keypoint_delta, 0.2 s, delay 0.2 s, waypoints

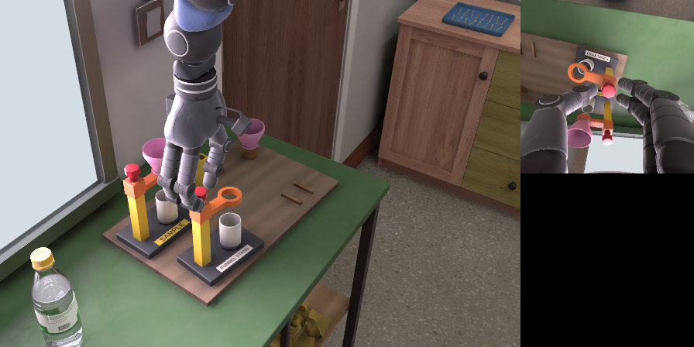R -84 612 744, -1 100 0, -50 0 -87, 33, tips 0 -28 177, 15 27 178, -15 27 178. Base. Camera 804, 1 62 79, 100 -2 0

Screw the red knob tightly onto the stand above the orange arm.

R498500501463499502538500500t500500500i500501500m500500500 B500501501
